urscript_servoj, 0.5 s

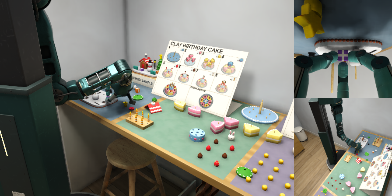R joints 58 -3 114 38 -91 -160, 345 -123 39, 33 68 -65, -64 67 38, 14, tips 0 -18 152, 15 9 152, -9 5 150. Torso joints 644. Base. Camera -646 -533 498, 89 20 -41, 22 -98 0
servoj([1.0188, -0.0529, 1.9877, 0.6597, -1.5856, -2.7903])
rq_move(231)
set_thumb([0.000, -0.018, 0.152])
set_index([0.015, 0.009, 0.152])
set_middle([-0.009, 0.005, 0.150])
set_torso([0.644])
set_base([0.000, 0.000, 0.0000])

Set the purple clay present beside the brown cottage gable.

servoj([0.6467, -0.1073, 2.2645, 0.1044, -1.5802, -2.6608])
rq_move(254)
set_thumb([0.000, -0.013, 0.150])
set_index([0.009, 0.005, 0.149])
set_base([0.000, 0.000, 0.0003])
